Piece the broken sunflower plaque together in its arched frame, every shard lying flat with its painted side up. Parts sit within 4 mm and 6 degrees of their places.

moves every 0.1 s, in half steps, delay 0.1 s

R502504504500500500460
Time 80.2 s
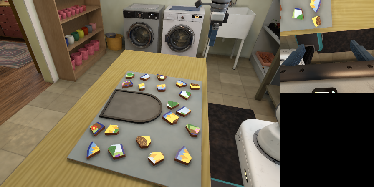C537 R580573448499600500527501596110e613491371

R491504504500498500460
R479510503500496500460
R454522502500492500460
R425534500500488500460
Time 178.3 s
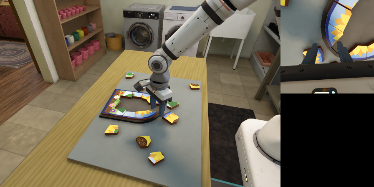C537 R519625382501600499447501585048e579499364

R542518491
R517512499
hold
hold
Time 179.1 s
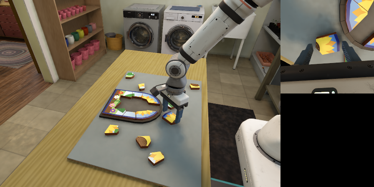C537 R530627378501600500448500585070e584496363

R500522504
R501512502500500500489
hold
hold
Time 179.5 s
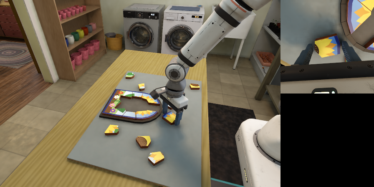C537 R530630378501600500448500586065e582497363

hold
R500500504500500500495
R500494504
R499484503
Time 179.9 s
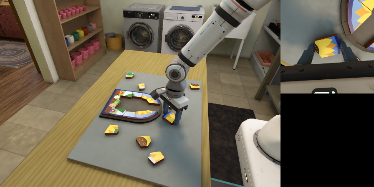C537 R530630379500600500448500585061e583497363

R499476503499504498500
R498472505499514498500
R489474514498544501500
R483480519498574501500
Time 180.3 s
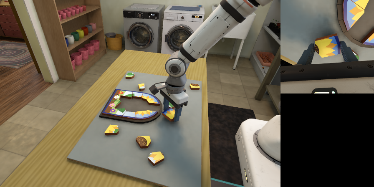C537 R529624379501600500461500592061e586495362

R478488524500590500500
R476492524500594500500
R476496524500594500500
R476500524500594500500
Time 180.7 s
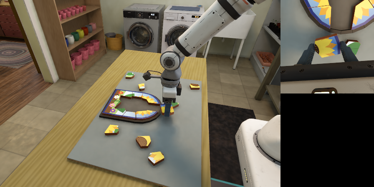C537 R524621384501600499527500596061e584496364

R475502523500596500500
R477504522500596500500
R478504524500594500500
R476504524500594500500
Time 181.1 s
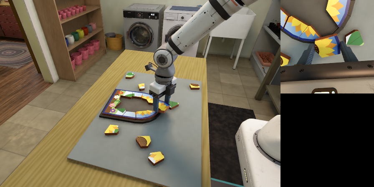C537 R519622388501600500582500557061e581499366

R476508524500596500500
R476510524501594502500
R479512521501588502500
R483512519500578500500
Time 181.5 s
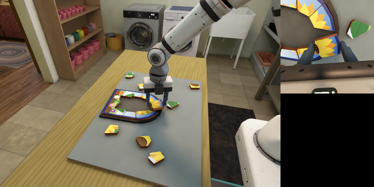C537 R514623392500600500600500493061e576501369

R487512515500558500500
R492510511500536500500
R496506506500516500500
hold
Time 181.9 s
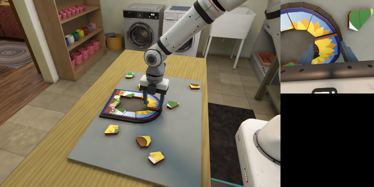C537 R512625394501600500593499464061e574503371

hold
R501500502498500501500
hold
hold
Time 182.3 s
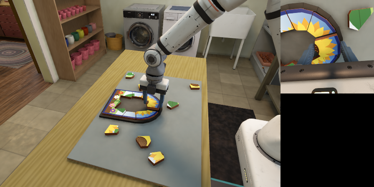C537 R512625394500600499593500463061e574503371

R501504502500500500500
R501506502
R499510503
R499512503
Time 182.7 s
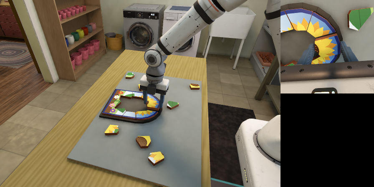C537 R512625394500600500593500463061e574503371

R499512503
R499510503
R497510504
R497512504
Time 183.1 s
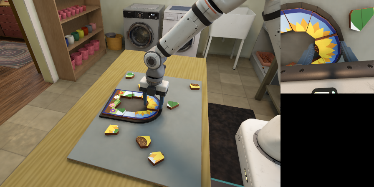C537 R511628394500600499593500463061e572504371

R499512503
R504510503
R505510502
hold
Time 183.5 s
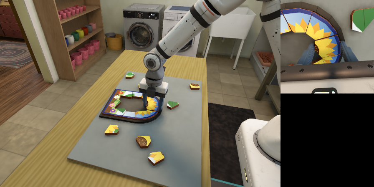C537 R512629395500600500593500463061e572505372

hold
hold
R501504502500500500510
R501504502500500500505
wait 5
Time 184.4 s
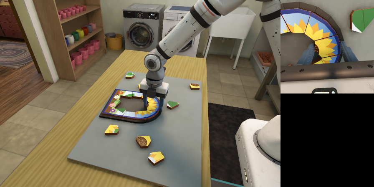C537 R512630394500600500593500463063e572505372

hold
R501500502
R501494502
R504486505500504500500
R512476507500512500500
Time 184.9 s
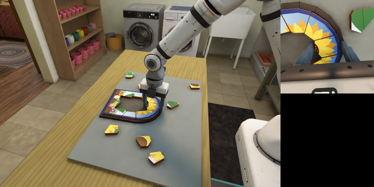C537 R512629394500600500593500463066e572504372

R545478516500536500483
R593490529500572500500
R607504534500582500500
R583516525500564500500
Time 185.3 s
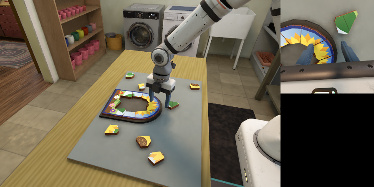C537 R525625398500600500574500433056e583499371

R544518514499536498500
R517512508499516498500
hold
hold
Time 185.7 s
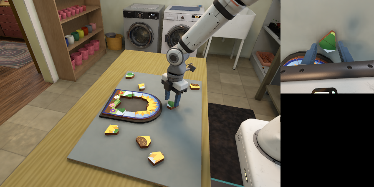C537 R533627401500600500556500417049e585498373

R501502502
R502508504
R502518504
R499522503
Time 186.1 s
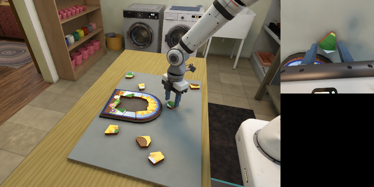C537 R534628401500600500556500417049e585498373

R499514503
R499506503500500500489
hold
hold
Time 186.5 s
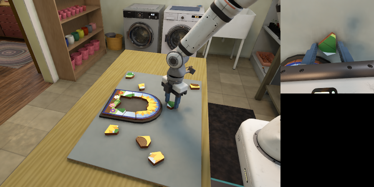C537 R534630401500600500556500417049e583499374

hold
hold
hold
R501498502498498501496
R501490502
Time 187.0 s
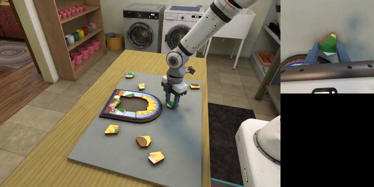C537 R533630401500600500556500417041e583499374

R501480502500498500500
R497474504500494500500
R486474502499476498500
R470478501499446498500
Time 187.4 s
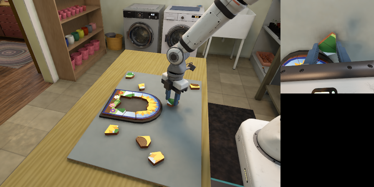C537 R533625401500600500560500420041e585498372

R458484500500422500500
R453490498500414500500
R453494498500414500500
R451498499498414501500
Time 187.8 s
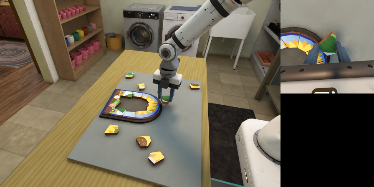C537 R524622400501600500593499463041e583499371

R453500500498414501500
R453502500500414500500
R453502498500412500500
R453504498500412500500
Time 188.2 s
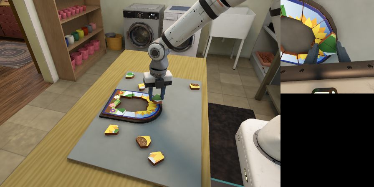C537 R513621399501600500594500533041e576502372

R453502500500414500500
R453502500500414500500
R453502500500412500500
R453502498500412500500
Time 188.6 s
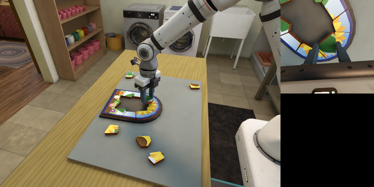C537 R504621398500600500563500578041e572505372

R453502498500414500500
R453502500498414501500
R453502500498412501500
R453504500500412500500
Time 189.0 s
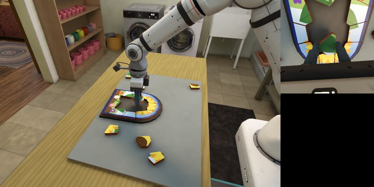C537 R493621398500600499496501600041e564510373

R453506498500414500500
R453510498500414500500
R455512499500416500500
R458512500500422500500
